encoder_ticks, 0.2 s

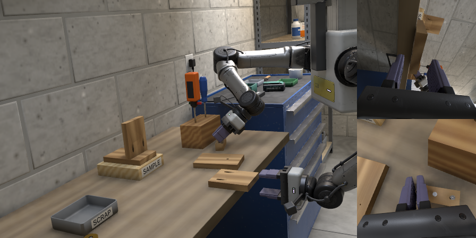R joints 95 9 -114 114 -144 84 116, 495 40 52, 76 5 -64, 6 -100 0, 6. L joints 28 89 -79 116 74 45 -99, 405 406 10, 87 -49 0, 0 0 100, 45. Torso joints 398. Base. Camera 623 1465 471, 1 -97 -23, -100 1 -10
3128,2146,746,3351,406,3004,3369,6,2364,3061,1151,3363,2887,2559,919,45,398,0,0,2048

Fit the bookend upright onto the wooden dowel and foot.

3130,2147,748,3352,408,3005,3367,0,2367,3056,1154,3362,2891,2552,916,45,398,0,0,2048
